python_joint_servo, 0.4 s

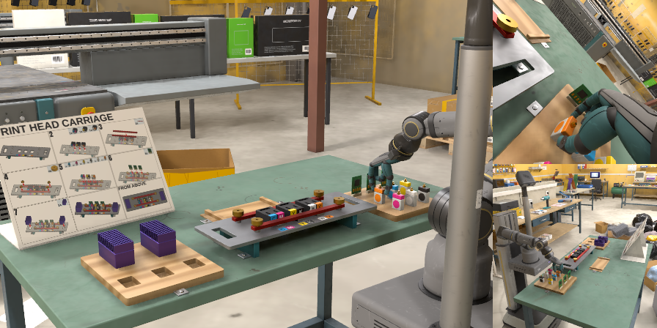R joints -75 -55 -85 116 -63 43 11, 452 -178 875, 0 0 -100, 100 2 0, 21, tips 13 16 104, 13 62 105, 6 37 62. Torso joints 429. Base. Camera -693 1029 1390, 80 -54 -26, -56 -83 -1
arm.servo_j([-1.307, -0.957, -1.488, 2.022, -1.097, 0.744, 0.200])
arm.gripper.move(0.021)
arm.move_thumb(0.013, 0.016, 0.104)
arm.move_index(0.013, 0.062, 0.105)
arm.move_middle(0.006, 0.037, 0.062)
torso.move(0.429)
base.move(0.000, 0.000, 0.000)

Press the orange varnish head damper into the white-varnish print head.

arm.servo_j([-1.311, -0.955, -1.505, 2.032, -1.109, 0.725, 0.208])
arm.gripper.move(0.013)
arm.move_thumb(0.013, 0.021, 0.104)
arm.move_index(0.012, 0.059, 0.105)
